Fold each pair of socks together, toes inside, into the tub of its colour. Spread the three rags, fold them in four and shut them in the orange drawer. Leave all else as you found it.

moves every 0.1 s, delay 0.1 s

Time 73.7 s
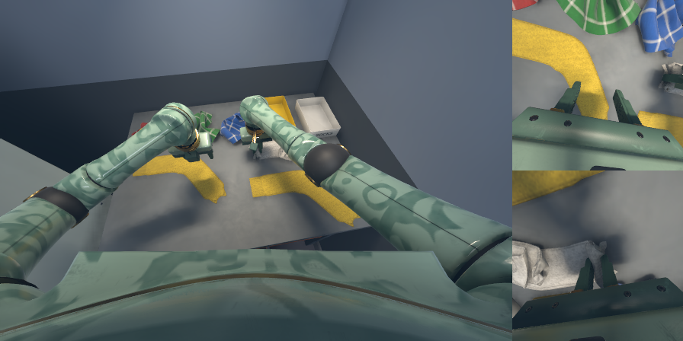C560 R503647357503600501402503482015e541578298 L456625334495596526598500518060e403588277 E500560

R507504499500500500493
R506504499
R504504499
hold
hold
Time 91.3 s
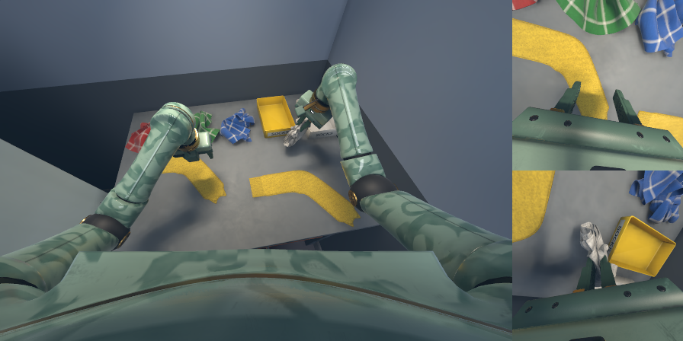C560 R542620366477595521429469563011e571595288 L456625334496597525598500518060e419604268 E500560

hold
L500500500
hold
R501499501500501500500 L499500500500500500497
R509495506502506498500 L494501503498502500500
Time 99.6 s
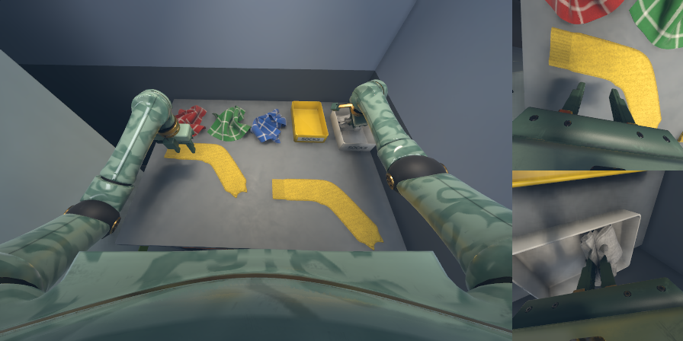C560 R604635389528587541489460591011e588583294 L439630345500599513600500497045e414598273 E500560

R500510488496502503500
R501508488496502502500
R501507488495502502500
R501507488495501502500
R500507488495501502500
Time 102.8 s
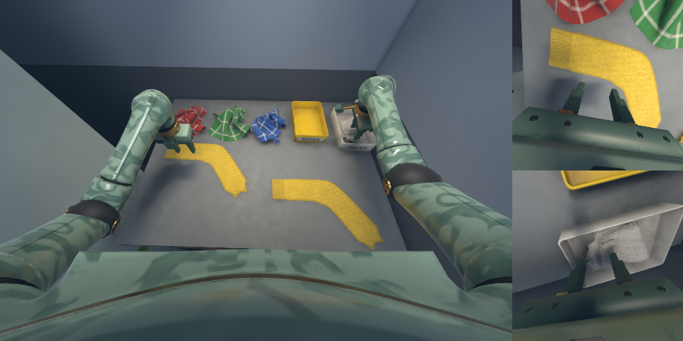C560 R601632372522596518498482598045e588588290 L439630345500599513600500497045e414598273 E500560

R487483492504499503500
hold
hold
hold
R481499491499497502500 L496500502
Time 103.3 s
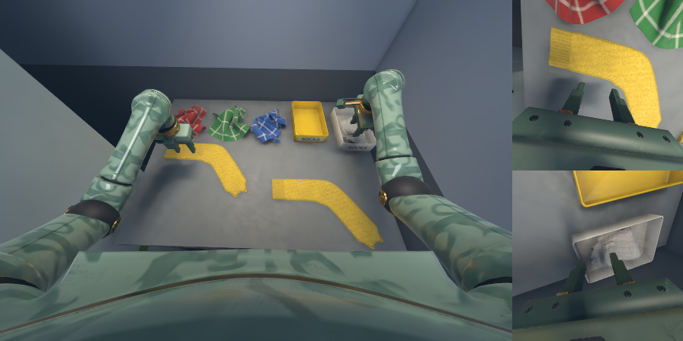C560 R596625369517596524498476597045e587593286 L439630345500599513600500497045e414598273 E500560

R463500483498493503500 L491500504499500500500
R455501480498492503500 L488500506498500500500
R455501480498492503500 L489501506
R455501480497491504500 L491501505499500500500
R455502480497491504500 L491501505499500500500
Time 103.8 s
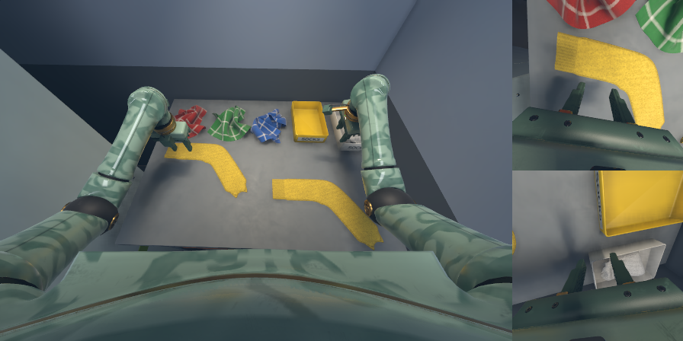C560 R580625362511597523488478597045e579599281 L435630347500599511600500497045e413597275 E500560

R455502480497492504500 L490502505499500500500
R455502481497492504500 L490502505499500500500
R456502481497491504500 L491502505498500500500
R455502481498491504500 L492502506
R456503481498492504500 L492502505499500500500
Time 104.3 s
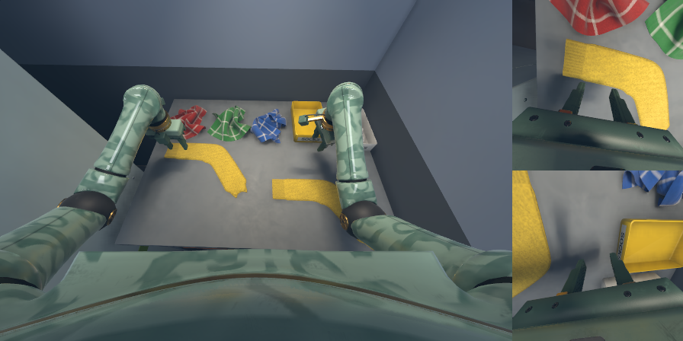C560 R556626351500598520474481595045e565605276 L430631350500600509600500497045e413595277 E500560

R455503481497492504500 L492502505499499500500
R454503480496493502500 L491503505
R453504479496494499500 L492503506499500500500
R450504479497494498500e477500491 L492504505498500500500
R448504479497495499500e487499496 L492504505498500501500
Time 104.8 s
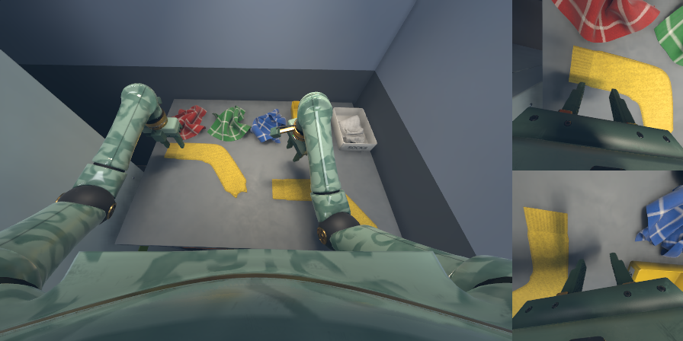C560 R532628341495599514462485591045e551607269 L425633353501600506600499498045e413593280 E500560

R447505478496495499500e494498502 L492504506
R447505478496495499500e497496507 L492505506499500500500
R451506479496495499500e496494509 L492505505499500500500
R453507480496495499500e495492512 L492505505499500500500
R457508481496495499500e496490515 L493506504498500500500
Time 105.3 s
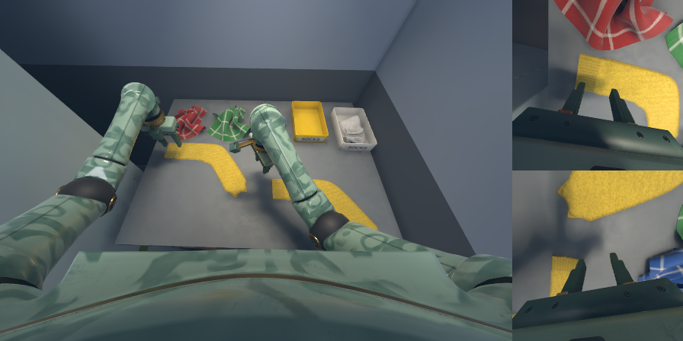C560 R505631329497600508453492588045e546605270 L421636356500600503600500498045e413590283 E500560

R463508484496495499500e497489517 L495507504
R471509488496495499500e498489516 L497507502499500501500
R479510490497496499500e499490514 L498507501499500501500
R485512493498497500500e502492511 L499507500499500500500
R491515495499499501500e502497505 L500508500
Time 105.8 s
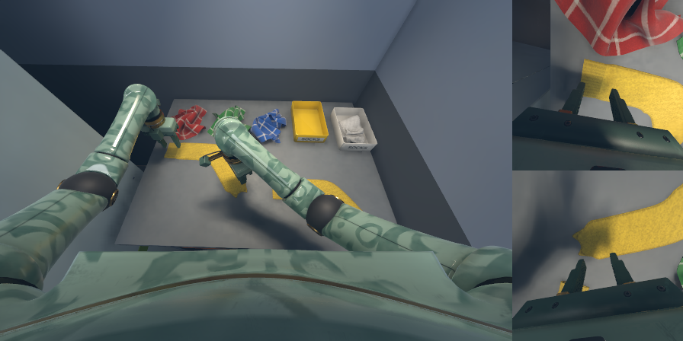C560 R487636321501600501445499584045e544599278 L419640358500600500600500498045e415588285 E500560

R495518497 L501509500
R496518498 L501509500
R498512499 L500506499
hold
hold
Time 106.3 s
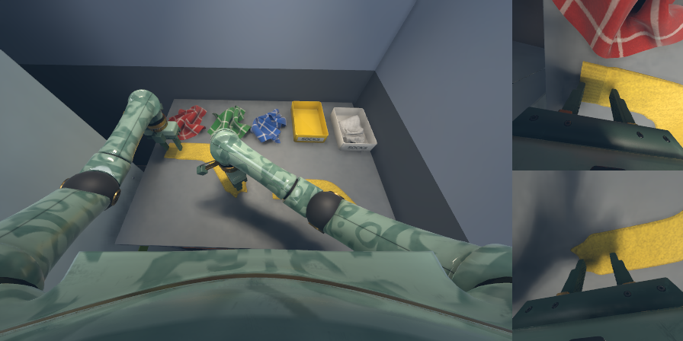C560 R484644319500600500445500583045e544599279 L419644358500600500600500498045e416589286 E500560

hold
hold
hold
R501499499
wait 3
R500502500 L500502500
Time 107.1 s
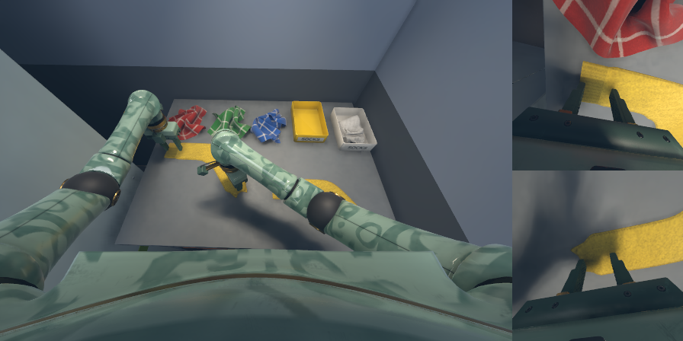C560 R484644319500600500445500583045e544599279 L419644358500600500600500498045e415589285 E500560

R500504500 L500504500
R500506500 L500505500
R500506500 L499505499
R500505500 L499505499
R500504499 L500505500
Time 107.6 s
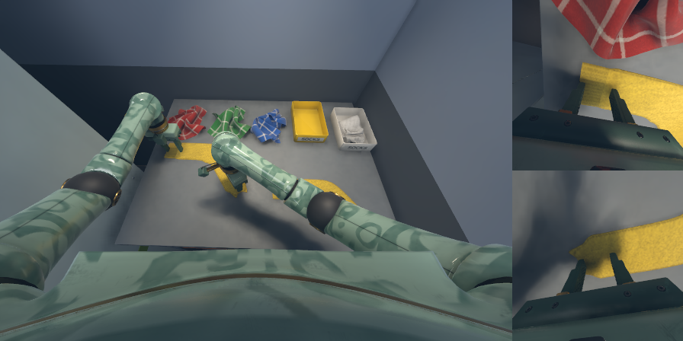C560 R484647319500600500445500583045e545599279 L418647358500600500600500498045e416589286 E500560

R500503499 L500503500
L500502499
hold
hold
R500502501499500500494 L502502499500500500492
R499502502499500500490 L503502499500500500490
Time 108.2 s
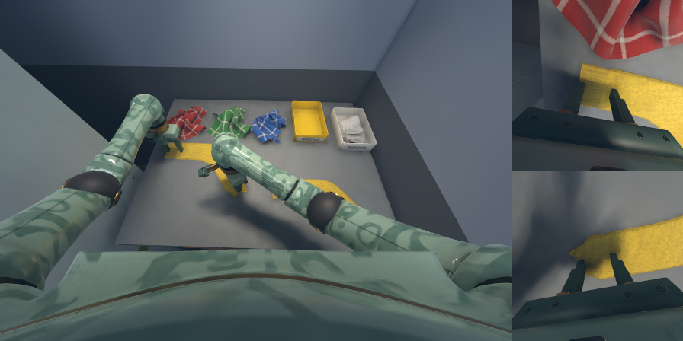C560 R484647319500600501445499583045e545599279 L418647358500600500600500498041e416589286 E500560

R498502503500500499490 L504502499500500500494
R498502503500500499490 L504502499500500500490
R498502503 L504502499
R499502503499500500495 L504502499499500500493
R499502503 L505502499
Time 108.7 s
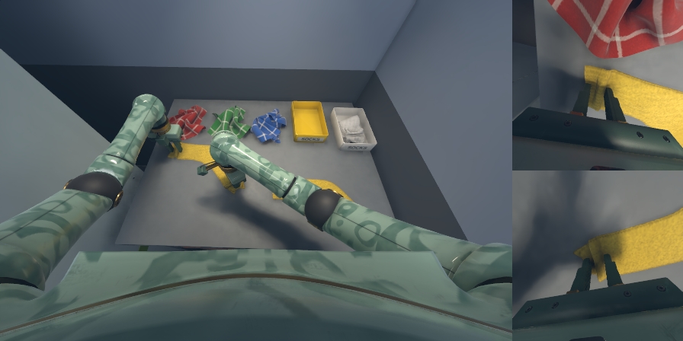C560 R483647321500600500445500583019e543598280 L420647358500600501600500498019e416590286 E500560

R498502503500500500493 L505502500500501499493
R498502503 L505502500
R498502503500500500494 L504502499500500500494
R498502503500500500494 L505503499499500500494
R499502503 L505503499
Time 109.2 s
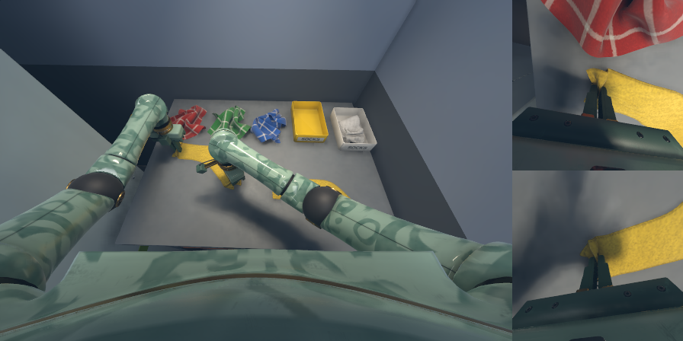C560 R481647323500600500445500583004e542596281 L422647358500600501600500498005e417590286 E500560

hold
hold
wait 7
R500492499502500502500 L501493499502500500500
R501482498505500504500 L501483498505500500500
R503476497507500505500 L502475498506500500500
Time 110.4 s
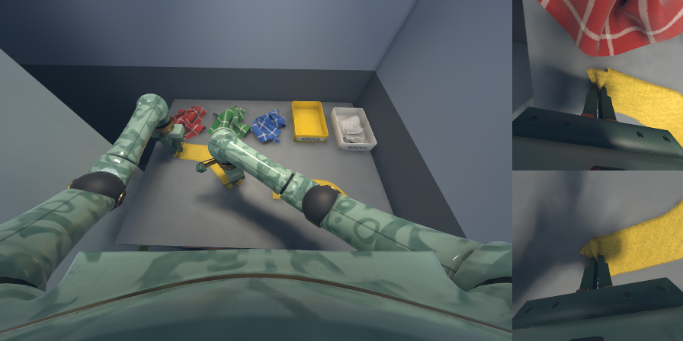C560 R481646323499600501445498583004e542596281 L423646358500600501600500498005e417590285 E500560

R505474497507500505500 L503473497506499499500
R507474498509499505500 L505473498507498499500
R510472500511498506500 L508472498509498500500
R515471499512498507500 L513470497510497500500
R520470499512498507500 L518470496510497500500
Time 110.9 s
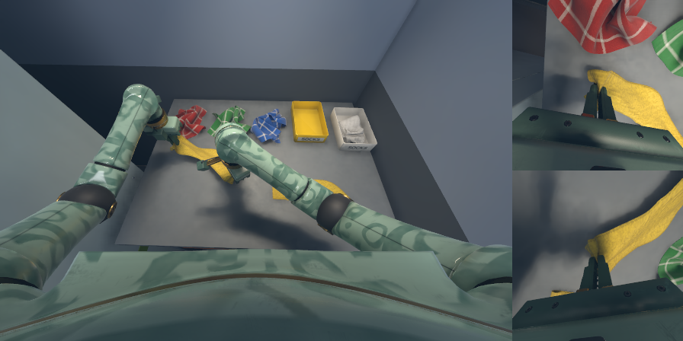C560 R484632322488598517445479581004e551601278 L425633357500599515600500500005e413593279 E500560

R525468500513497506500 L522469497510497500500
R525470500512498506500 L523471496509497500500
R517481500507499504500 L515481497506498500500
L506493499
hold
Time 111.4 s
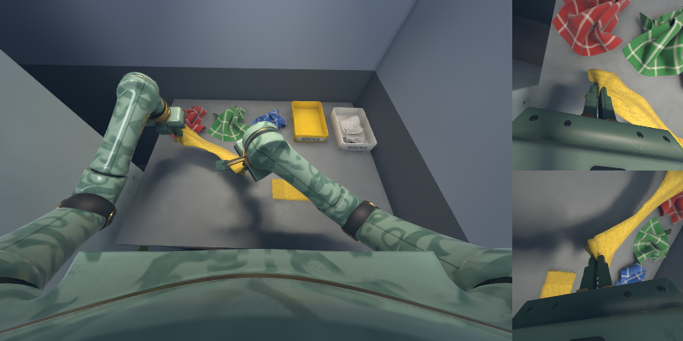C560 R495618322476590535446457572004e566604276 L435618355498595531600500505005e412595276 E500560

hold
hold
hold
hold
L501499500
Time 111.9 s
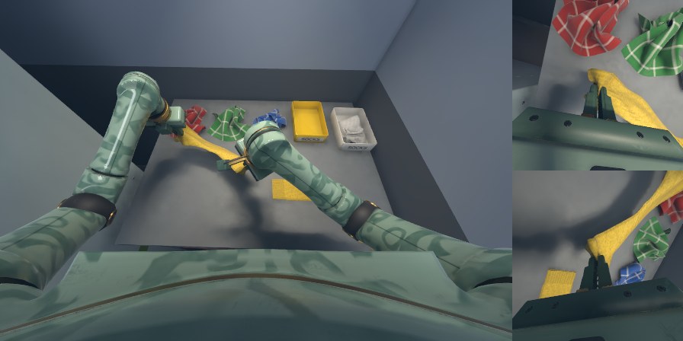C560 R495618322476591535446458572004e566604276 L435618356498595531600500505005e412595276 E500560

L501499500
hold
hold
hold
B494499496
B481499487
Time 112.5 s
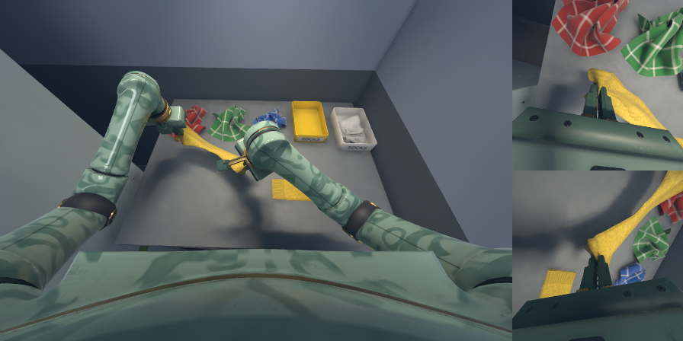C560 R495618322476591535446458573004e566604276 L436618356498595531600500505005e413595277 E500560

B466498477
B453497469
B444497463
B441497460
B443497461
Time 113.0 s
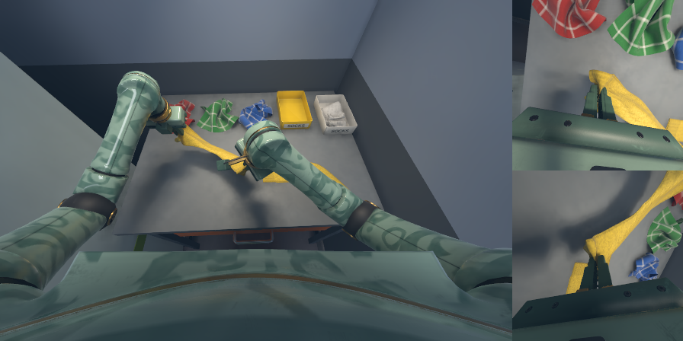C560 R495618322476591535446458573004e566604276 L435618356498595531600500505005e412595277 E500560

B448497465
B459498473
B472498482
B489499492
hold
